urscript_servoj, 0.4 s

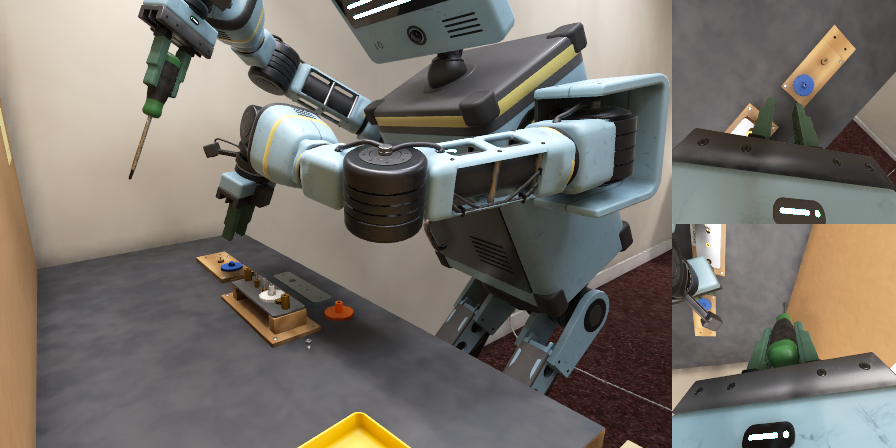R joints 149 18 -83 69 -84 94 -76, 614 -84 376, 40 12 -91, 69 61 39, 29. L joints 113 1 -76 88 -112 83 34, 513 -135 114, 26 -32 -91, -77 -63 0, 26. Torso joints 360. Base. Camera 658 641 322, -41 -88 -25, -91 42 -2
servoj([2.6034, 0.3145, -1.4501, 1.2008, -1.4716, 1.6391, -1.3327]) # right
rq_move(188) # right
servoj([1.9683, 0.0144, -1.3217, 1.5364, -1.9548, 1.4533, 0.5892]) # left
rq_move(195) # left
set_torso([0.360])
set_base([0.000, 0.000, 0.0000])

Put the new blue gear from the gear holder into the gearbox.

servoj([2.6037, 0.3131, -1.4500, 1.2001, -1.4721, 1.6384, -1.3323]) # right
rq_move(254) # right
servoj([1.9499, -0.1665, -1.3700, 1.3240, -2.0071, 1.3827, 0.5743]) # left
